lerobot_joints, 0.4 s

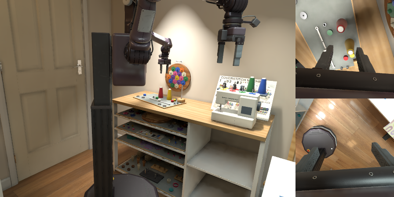R joints -2 143 5 96 -84 53 103, 399 -433 1201, 0 0 -100, 0 -100 0, 110. L joints -34 127 -9 60 -61 49 4, 411 675 1015, -1 0 -100, 98 20 -1, 47. Torso joints 716. Base. Camera -25 -1172 1251, 15 96 -25, 99 -15 3
{"right_j1.pos": -1.7, "right_j2.pos": 143.3, "right_j3.pos": 5.1, "right_j4.pos": 96.2, "right_j5.pos": -83.8, "right_j6.pos": 53.1, "right_j7.pos": 102.8, "right_grip.pos": 100, "left_j1.pos": -34.1, "left_j2.pos": 126.5, "left_j3.pos": -8.8, "left_j4.pos": 60.0, "left_j5.pos": -60.8, "left_j6.pos": 49.1, "left_j7.pos": 3.8, "left_grip.pos": 43, "t1.pos": 716.1, "forward.pos": 0.0, "left.pos": 0.0, "turn_left.pos": 0.0}

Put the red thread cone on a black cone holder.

{"right_j1.pos": -1.8, "right_j2.pos": 143.3, "right_j3.pos": 5.1, "right_j4.pos": 96.2, "right_j5.pos": -83.7, "right_j6.pos": 53.1, "right_j7.pos": 102.8, "right_grip.pos": 100, "left_j1.pos": -40.5, "left_j2.pos": 118.3, "left_j3.pos": -4.8, "left_j4.pos": 62.3, "left_j5.pos": -53.0, "left_j6.pos": 40.0, "left_j7.pos": 8.8, "left_grip.pos": 43, "t1.pos": 716.1, "forward.pos": 0.0, "left.pos": 0.0, "turn_left.pos": 0.0}
